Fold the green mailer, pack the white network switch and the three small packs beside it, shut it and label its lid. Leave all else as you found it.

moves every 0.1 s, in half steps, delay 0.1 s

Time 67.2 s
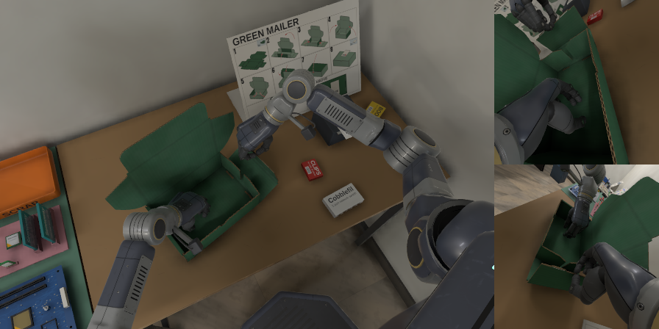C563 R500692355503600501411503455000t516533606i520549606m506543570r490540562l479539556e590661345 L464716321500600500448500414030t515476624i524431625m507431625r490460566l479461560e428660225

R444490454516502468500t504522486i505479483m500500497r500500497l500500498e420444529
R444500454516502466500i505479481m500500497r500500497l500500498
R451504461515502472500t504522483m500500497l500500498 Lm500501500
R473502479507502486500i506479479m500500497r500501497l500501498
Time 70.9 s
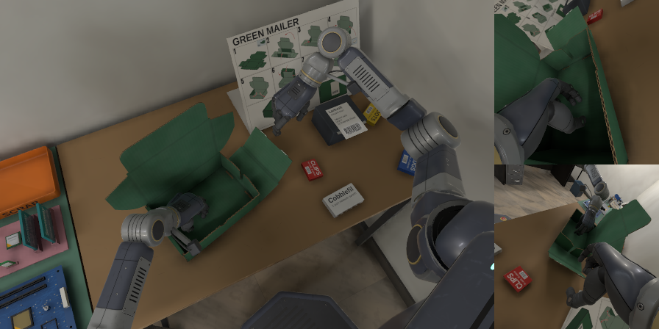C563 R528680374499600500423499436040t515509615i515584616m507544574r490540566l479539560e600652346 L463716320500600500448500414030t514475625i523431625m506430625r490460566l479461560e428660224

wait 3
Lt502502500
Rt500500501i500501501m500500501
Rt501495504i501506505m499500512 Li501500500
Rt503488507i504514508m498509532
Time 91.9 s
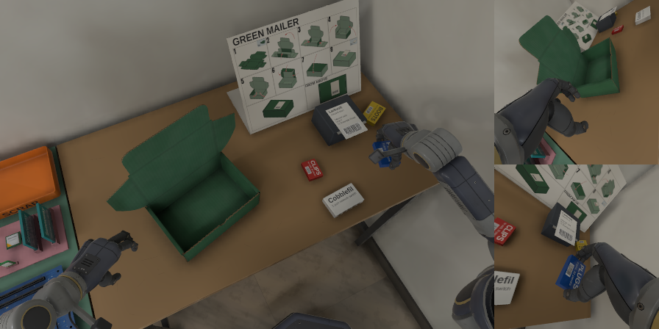C563 R586690357516599504475500597066t515506625i524587625m507587625r490543556l478541551e641674288 L429686287507598518464519409053t515487624i524419625m506419625r490460566l479461560e434656182

R378498464498428502500e482494532
R380500463500428502500e477492537
R380500463500428502500e470488545
R381500465500428502500e461486551
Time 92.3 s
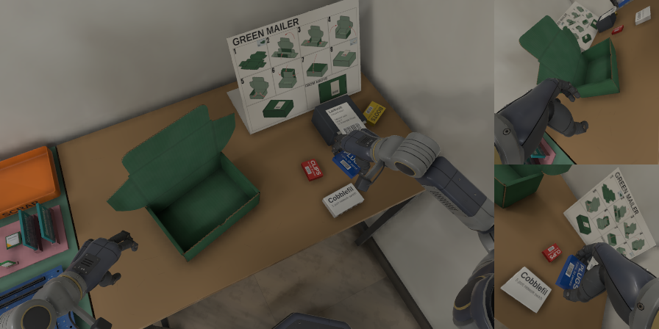C563 R559690349512599511429500570066t515506625i524587625m507587625r490543556l478541551e637672296 L429686287507598518464519409053t515487624i524419625m506419625r490460566l479461560e434656182

R379500465500430502500e452484557
R379498465500430502500e443478561
R379498465498428502500
R381498467498428502500
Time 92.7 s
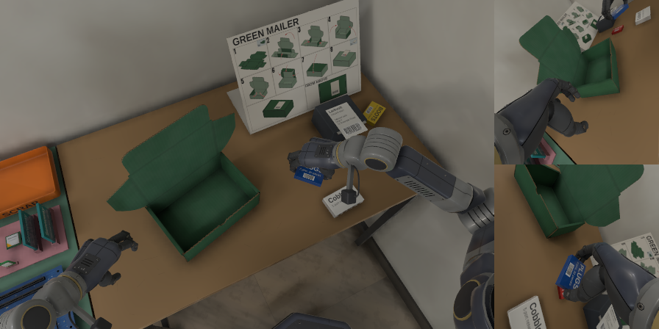C563 R532689342504599515403501524066t515506625i524587625m507587625r490543556l478541551e625668309 L429686287507598518464519409053t515487624i524419625m506419625r490460566l479461560e434656182

R381500467500428502500
R379500467500428502500
R379500467500430502500
R381504467500430502500e378468533
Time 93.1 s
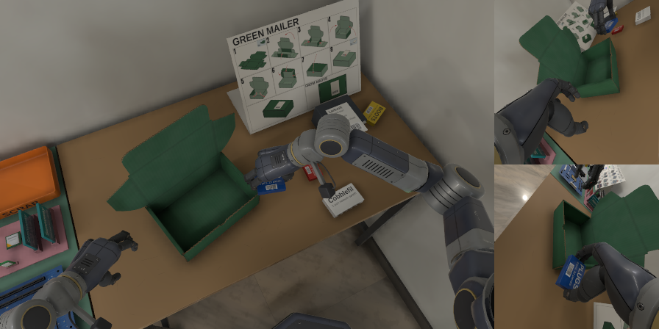C563 R506690335496599515405501470066t515506625i524587625m507587625r490543556l478541551e603663320 L429686287507598518464519409053t515487624i524419625m506419625r490460566l479461560e434656182

R390520469500434500500e377474519
R405542474500444502500e386490501
R443576483500466502500e432516487
R482598493
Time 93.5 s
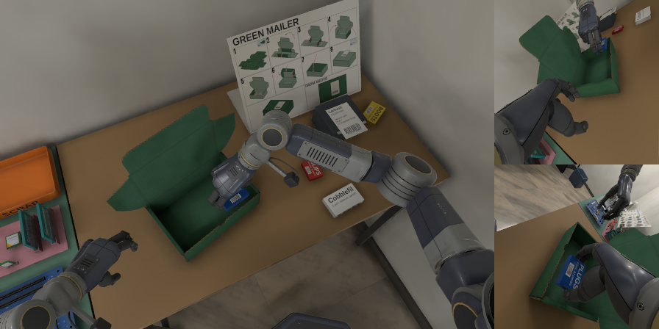C563 R485699330491599512424501435066t515506625i524587625m507587625r490543556l478541551e581660322 L429686286507598518464519409053t515487624i524419625m506419625r490460566l479461560e434656182

R504588501
R506562501
R504540499
R502526500
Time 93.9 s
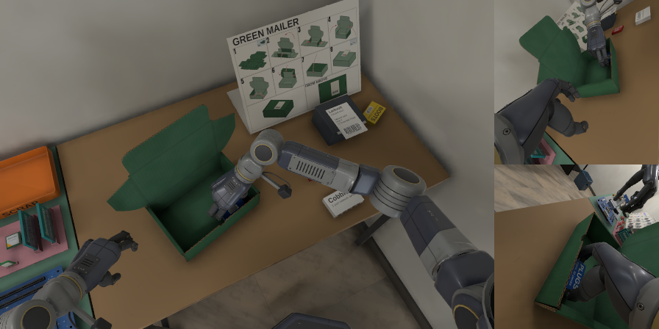C563 R486714330490599512424500435066t515506625i524587625m507587625r490543556l478541551e581667318 L429686287507598518464519409053t515487624i524419625m506419625r490460566l479461560e434656182

R502512500
hold
R504502499500500500500
hold
Rt501521499i499489500m499489499
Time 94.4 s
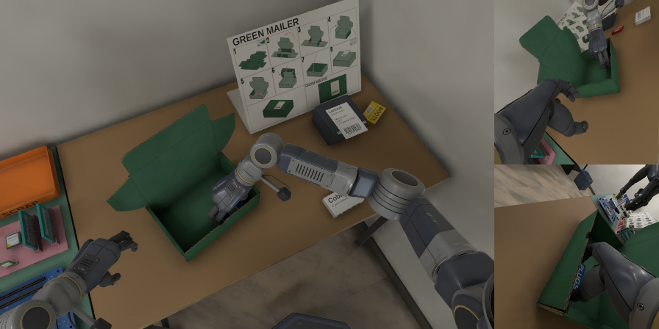C563 R486715330490599512424500435066t515506625i524587625m507587625r490543556l478541551e581668318 L429686286507598518464519409053t515487624i524419625m506419625r490460566l479461560e434656182

Rt500507500i500496500m500496500
Rt500499500i500501500m500501500
Rt500498500i500502500m500502500
Rt500498500i500504500m500504500
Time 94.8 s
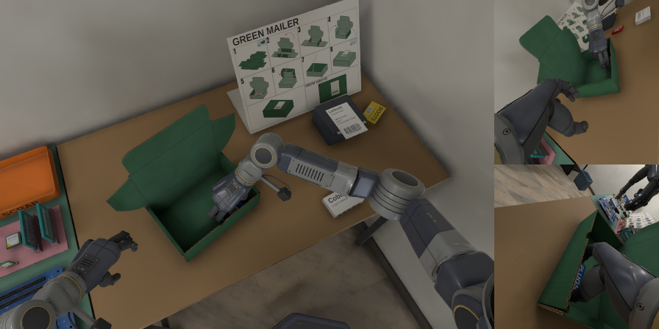C563 R486715330490599512424500435070t515503624i523587625m506588625r490543556l478541551e581668318 L429686286507598518464519409053t515487624i524419625m506419625r490460566l479461560e434656182

Rt500497500i500505500m500504500
Rt500496500i500507500m500505500r500500503l501499503
Rt500497500i501508500r500499504l500499503
Rt500499500r500498507l501498506
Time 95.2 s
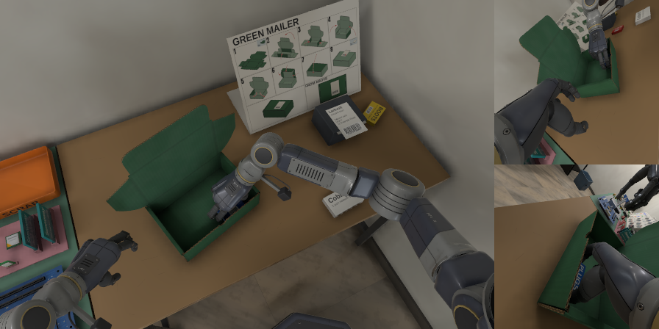C563 R486716330490599512424500435079t515499624i523593626m506593625r490542557l478541552e581668318 L429686287507598518464519409053t515487624i524419625m506419625r490460566l479461560e434656182

R502500500i501504499r500499504l500499503
Rr500500504
R502496500r500500502l500500502
R502490500r500500502
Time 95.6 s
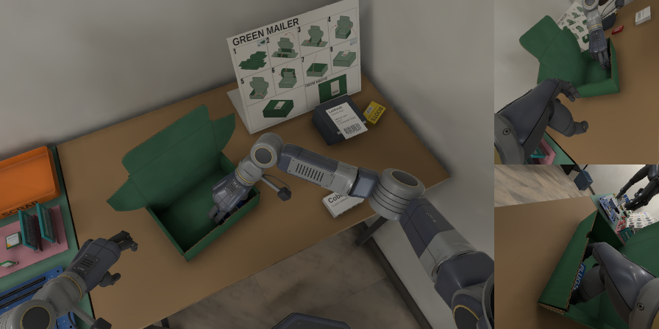C563 R486716330490599512424500435082t515499624i524597625m506594625r490541563l478539556e581668318 L429686287507598518464519409053t515487624i524419625m506419625r490460566l479461560e434656182

R502480500i500498501r500500502
R500470498i500497501l501500502
R483448495r500499501e480470512
R468426494r500499501e467454517
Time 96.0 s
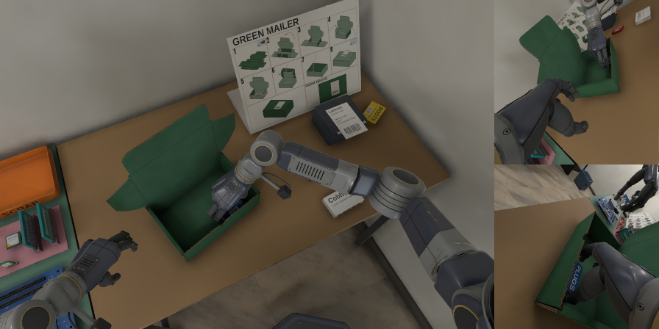C563 R485711330490599512424500435081t515499624i524596626m506594625r490541565l479539559e579665319 L429686286507598518464519409053t515487624i524419625m506419625r490460566l479461560e434656182

R482406502500504500500e481450518
R513402512500508500500e508456519
R556430536500518502500e550480516
R591468557502528502500e583504508
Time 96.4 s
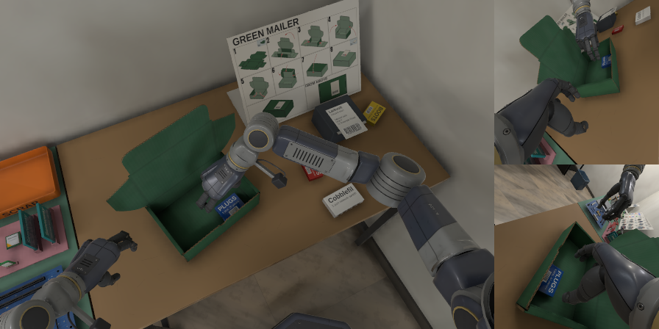C563 R484692331490599513421500438081t515499624i524595626m506594625r490540566l479539559e582656323 L429686286507598518464519409053t515487624i524419625m506419625r490460566l479461560e434656182

R606492568502534502500e596514499
R606498570502534502500e592514491
R606500568502534502500e585516485
R603500567502534502500e580514480
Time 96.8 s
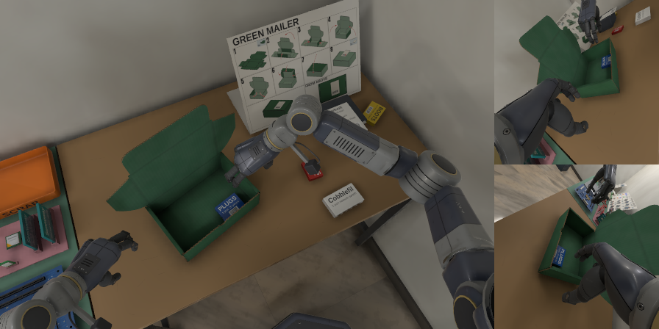C563 R506690346493598517408500460081t515499624i524595626m506594625r490540566l479539559e603660321 L429686287507598518464519409053t515487624i524419625m506419625r490460566l479461560e434656182

R603500567502534502500e571510479
R603500567502534500500e567508476
R604498569504534499500e555504479
R604498569504534499500e551502477
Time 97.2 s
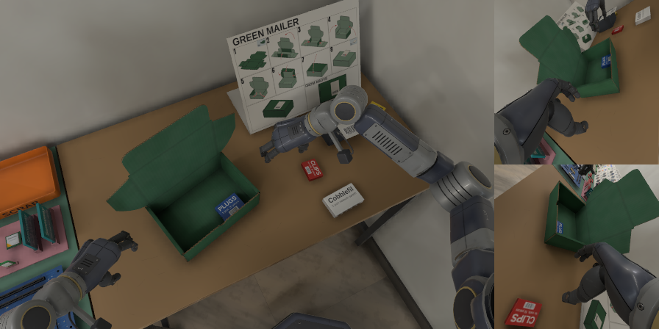C563 R529690361496598520401500485081t515499624i524595626m506594625r490540566l479539559e618662316 L429686287507598518464519409053t515487624i524419625m506419625r490460566l479461560e434656182

R604498569504534499500e547500478
R603500567504534499500e541498479
R604500569504534499500e533494483
R602498569504534499500e528492486
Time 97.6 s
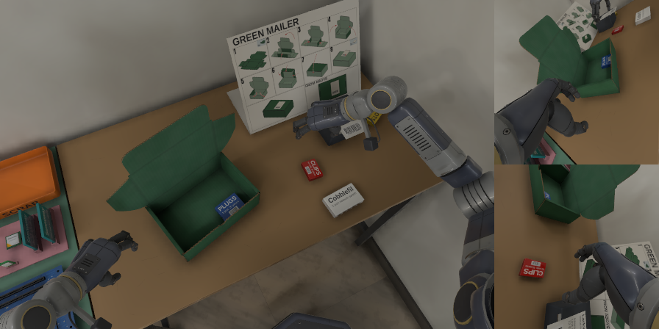C563 R551690377502597523401500510081t515499624i524595626m506594625r490540566l479539559e627662311 L429686287507598518464519409053t515487624i524419625m506419625r490460566l479461560e434656182

R602498569504534499500e523490491
R601498567504534499500e519488494
R603498567504534497500
R603500567504534497500
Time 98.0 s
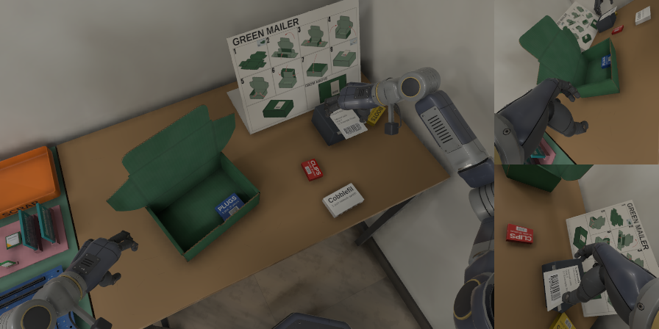C563 R574690392508597523406500535081t515499624i524595626m506594625r490540566l479539559e632659309 L429686287507598518464519409053t515487624i524419625m506419625r490460566l479461560e434656182

R601504567504534499500
R594516562504532499500e498486511
R569552547502524498500e491502506
R540586528502514498500e484524499
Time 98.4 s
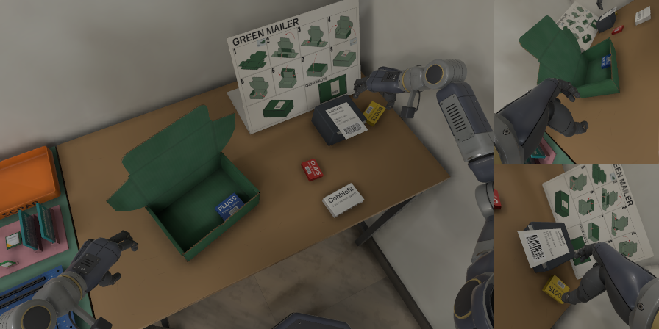C563 R596693406515596522418500557081t515499624i524595626m506594625r490540566l479539559e632658310 L429686287507598518464519409053t515487624i524419625m506419625r490460566l479461560e434656182

R519590512502506498500e483532495
R507570503e487524495
R500536498502500500500e491516498
R500510498
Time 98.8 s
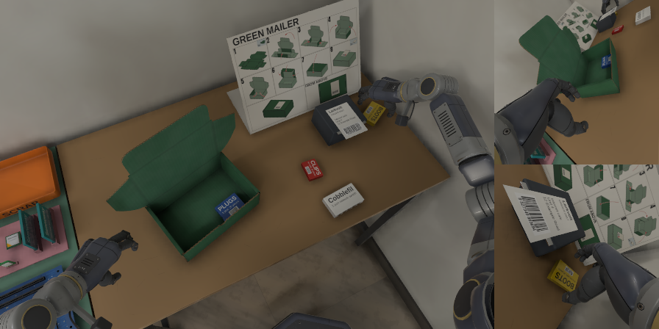C563 R600710409517596521420500561081t515499624i524595626m506594625r490540566l479539559e629663309 L429686287507598518464519409053t515487624i524419625m506419625r490460566l479461560e434656182

hold
hold
hold
hold
R499516496t500505500i499496500m500495500
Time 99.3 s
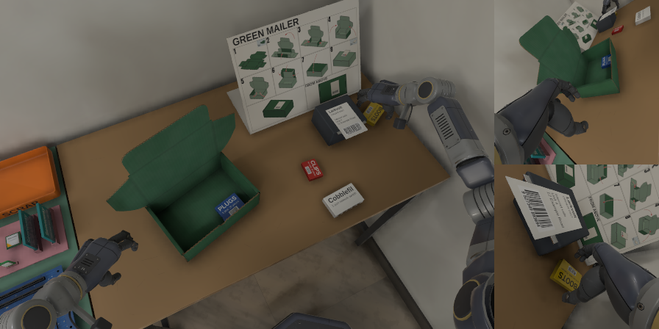C563 R600710409517596522420500561081t515499624i524595626m506594625r490540566l479539559e629663309 L429686287507598518464519409053t515487624i524419625m506419625r490460566l479461560e434656182

R499534496
R500530498i500496500m500495500
R502516500t500504500i500496500m500495500
R502506498t500504500m500495500
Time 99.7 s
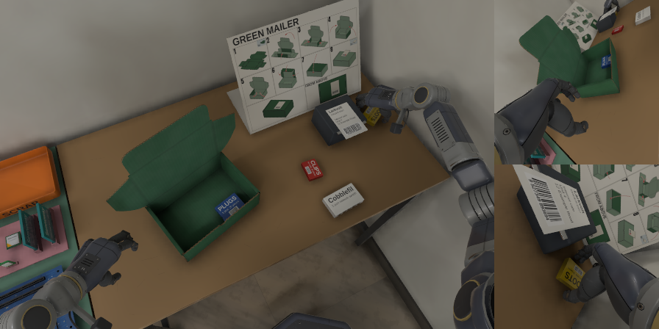C563 R599716409517596522420500561070t515504624i524590626m506588625r490540566l479539559e628666309 L429686287507598518464519409053t515487624i524419625m506419625r490460566l479461560e434656182

Rt500504500i500496500m500495500
Rt500504500m500495500
Rt500504500i500496500m500495500
Rt500504500i500495500m500495500
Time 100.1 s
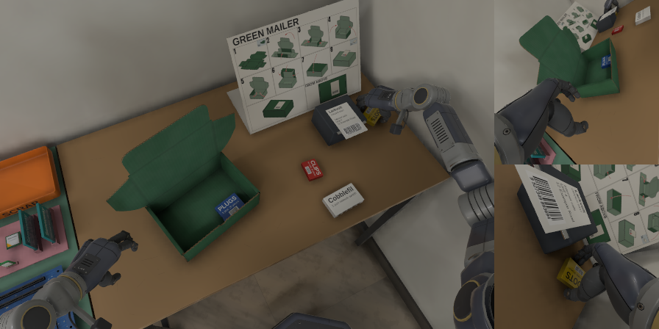C563 R599716409516596522420500561061t515509624i523589625m506582625r490540566l479539559e628666309 L429686287507598518464519409053t515487624i524419625m506419625r490460566l479461560e434656182

Rt500504500m500495500
Rt500504500i500495500m500495500
Rt500504500i500495500m500495500
Rt500504500i501495500m500495500
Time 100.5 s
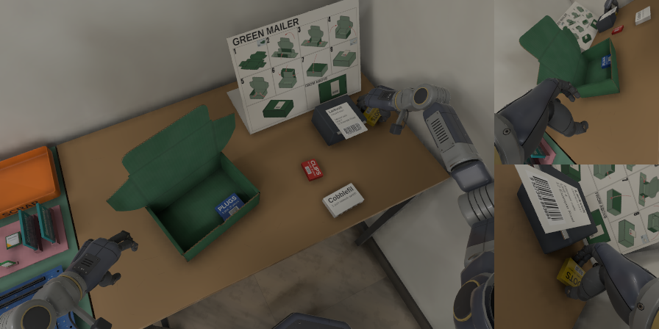C563 R599716409516596522420499561053t515513624i523586625m506576626r490540566l479539559e628666309 L429686287507598518464519409053t515487624i524419625m506419625r490460566l479461560e434656182

Rt500499500i501495500m500500499
Ri501495500
Ri500495500
Ri500495500
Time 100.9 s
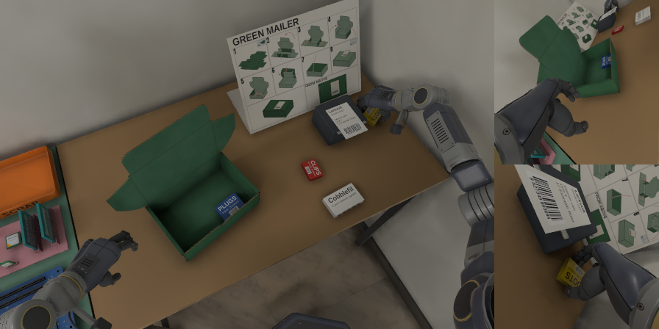C563 R599716409516596522420499561053t515512625i524582625m506576625r490540566l479539559e628666309 L429686287507598518464519409053t515487624i524419625m506419625r490460566l479461560e434656182

Ri500495500m500501501
R502496498i500495500
R502486498i500495500
R502468498i500495500
R502456498i500495500
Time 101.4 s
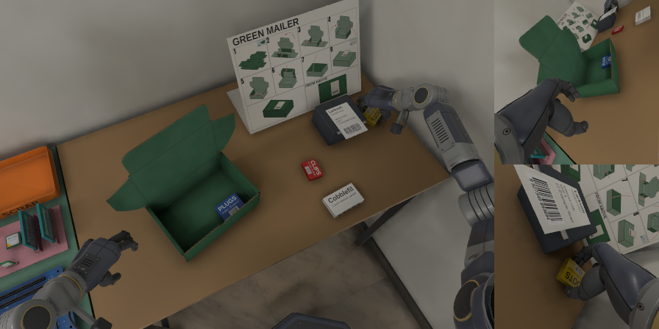C563 R599714409517596522420500561050t515512624i524577625m506577626r490540566l479539559e628665309 L429686287507598518464519409053t515487624i524419625m506419625r490460566l479461560e434656182

R502468498i500495500
Ri500495500
Ri500495500
Ri500495500
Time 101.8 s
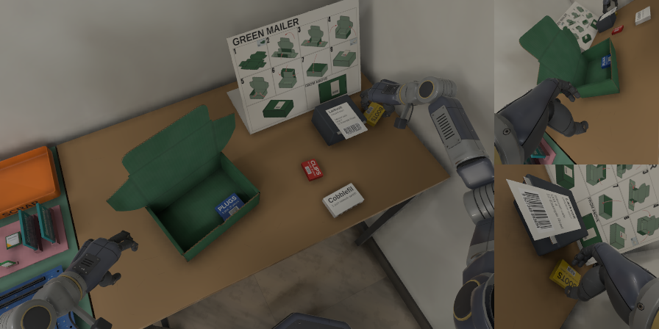C563 R600709409517596522420500561047t515512625i524571625m506577626r490540566l479539559e629664309 L429686287507598518464519409053t515487624i524419625m506419625r490460566l479461560e434656182

Ri500495500
Ri500495500
Ri500495500
R500498498i500495500
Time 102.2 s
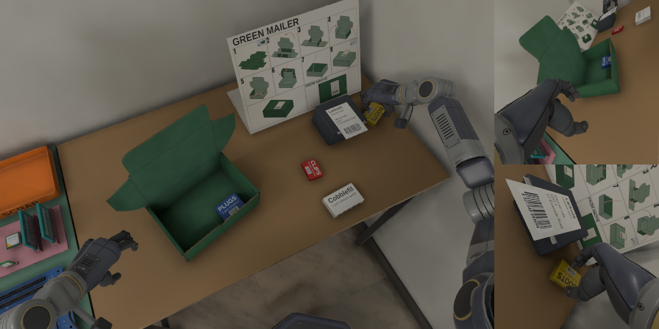C563 R600709409517596522420500561044t515512625i524564625m506577626r490540566l479539559e629664309 L429686287507598518464519409053t515487624i524419625m506419625r490460566l479461560e434656182

Ri500495500
Ri500495500
Ri500495500
Ri500495500
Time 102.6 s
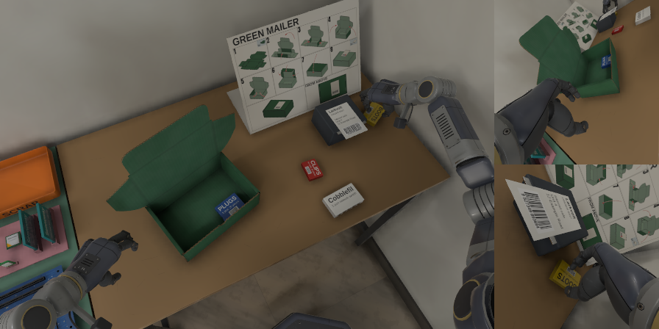C563 R599709409517596522420500561041t515512625i524558626m506577626r490540566l479539559e629664309 L429686287507598518464519409053t515487624i524419625m506419625r490460566l479461560e434656182

Ri500495500
Ri500494500
Rt501513499i499496498m500494499r500500499l500500499
Rt500507500i500497500m500495500r499500500l500500501
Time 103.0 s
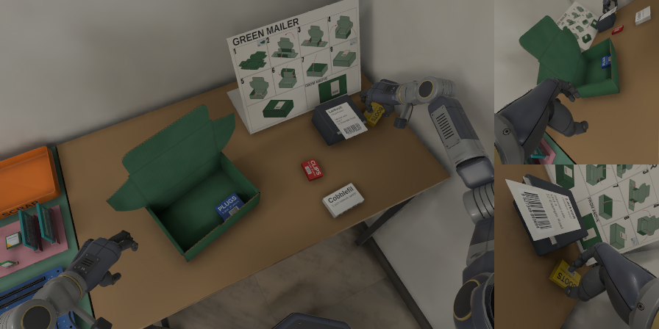C563 R600709409517596522420500561037t515512625i524552626m506577626r490540566l479539559e629664309 L429686287507598518464519409053t515487624i524419625m506419625r490460566l479461560e434656182

Rt500507500m500494500
Rt499505500m500495500l500500501
Rt500506500m500494500
R495466495t500506500m500495500r501500500
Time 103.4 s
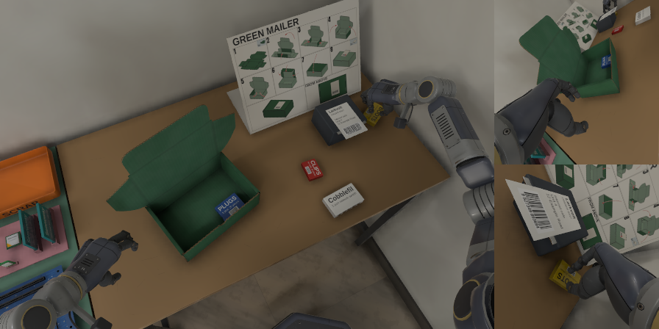C563 R600709409517596522420500561022t515523624i524549625m506570625r489540566l479539560e629664309 L429686287507598518464519409053t515487624i524419625m506419625r490460566l479461560e434656182

R488414492500498500500t500506500m500495500e516462507
R467398478500488500500t500506500m500494500
R437418460500478500500t500506500m500495500
R409454445500472500500t500505500m500495500
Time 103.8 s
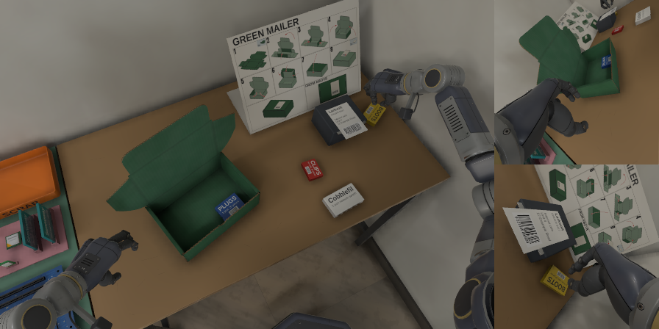C563 R594694406515596523417500556011t515530624i524549625m506563626r490540566l479539560e632658310 L429686287507598518464519409053t515487624i524419625m506419625r490460566l479461560e434656182

R394480440500466500500t500505500m500494500e491506504
R387496435498464500500t500505500m500494500e483510508
R387500435498464500500t500505500m500494500e478510511
R387500435500464500500t500505500m500494500e470510514
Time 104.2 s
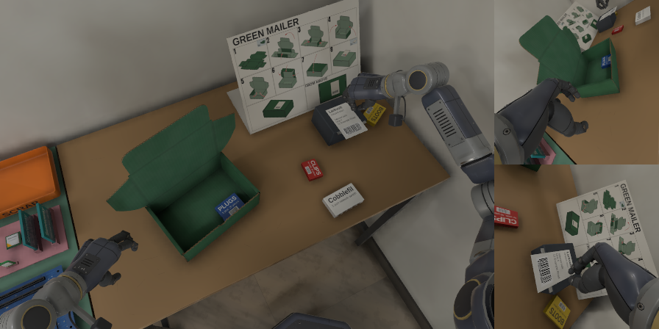C563 R571690393510596526406500534001t515536624i524549625m506556626r490540566l479539560e629660311 L429686287507598518464519409053t515487624i524419625m506419625r490460566l479461560e434656182

R389498435500462500500t500505500e466508515
R386498433500462502500t500505500e459504521
R387500435498464502500t501510496i499496498m500495497r500500499l500500499e454502524
R389500435498464500500t501514494i498494497m499493496r500500497l500500497e448500525
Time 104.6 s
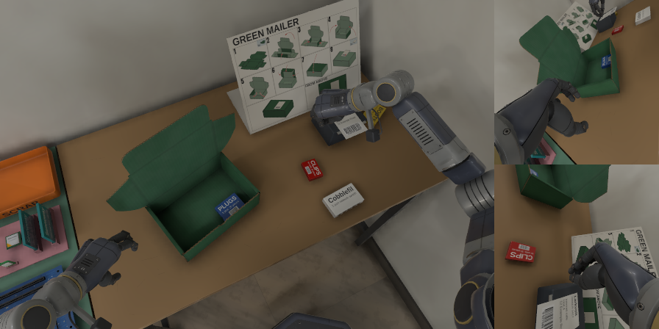C563 R545690380502596528400500506000t515540625i524550626m506551626r490540566l479539560e621661315 L429686287507598518464519409053t515487624i524419625m506419625r490460566l479461560e434656182

R389498435500464500500t500506498i499498499m500497499l501500497e442496526
R387498435500464500500t501504499i500501500m500499500r500500497e436494525
R389500437500464500500i500501500r500500497l501500498e428492525
R389498437500464502500t501504499e423490522
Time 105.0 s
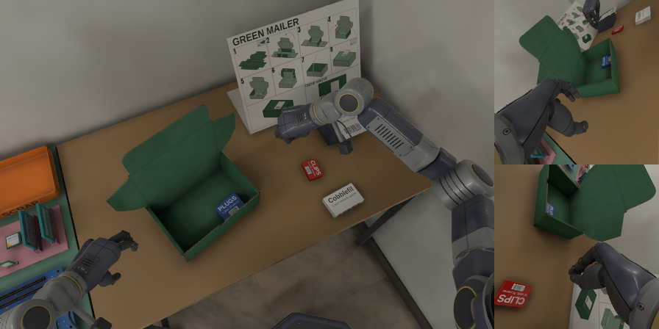C563 R520690366495596527402501479000t514540624i523547625m506549625r491540563l479539557e608659321 L429686287507598518464519409053t515487624i524419625m506419625r490460566l479461560e434656182

R389498437500464502500i500501500r499501499l500501499e416488519
R389498437500464502500i501502500e407486515
R389498437500464500500e400484508
R392506438500464500500r500500501l500500501e396484501
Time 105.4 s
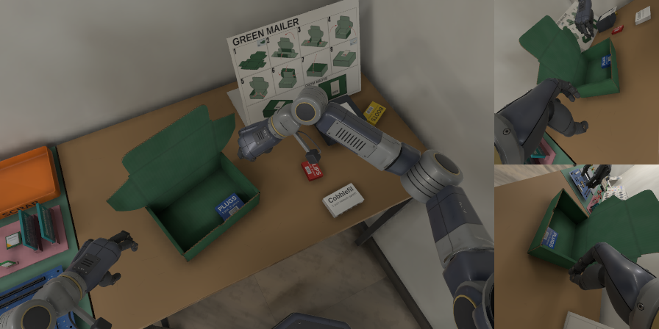C563 R495690353488596524412500453000t514540625i523548625m506549625r490541561l479540556e588656324 L429686287507598518464519409053t515487624i524419625m506419625r490460566l479461560e434656182

R396522440500466502500t500503498m500500499e398492490
R424554456500474502500t500503499r500500501l500499501e423510481
R465592479t500504498m500499499e461534477
R495600495i500501500e487542478
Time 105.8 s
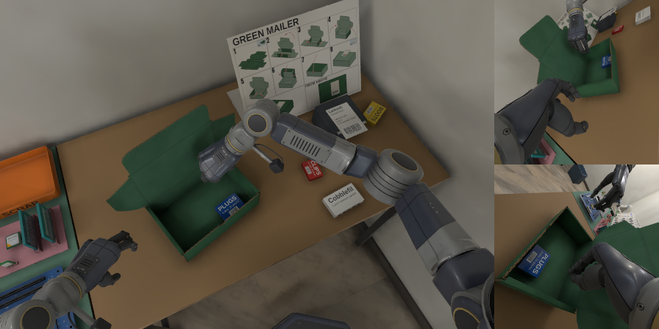C563 R475698342483596521424501435000t514540624i523548625m506550625r490541562l478540557e572658321 L429686286507598518464519409053t515487624i524419625m506419625r490460566l479461560e434656182

R506578501500500502500r500500499l501500499
R506552501
R504534499r500501498
R502516500l500501499
